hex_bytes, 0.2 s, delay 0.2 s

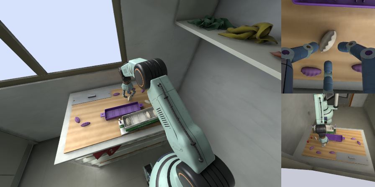R -105 663 559, 2 100 -1, -98 2 19, 42, tips 0 -29 146, 25 15 146, -25 14 147. Base. Camera 1552, 0 76 65, 100 0 0

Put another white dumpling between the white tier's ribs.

7FE8068C3800800800B49800800800800800800800800800800800800
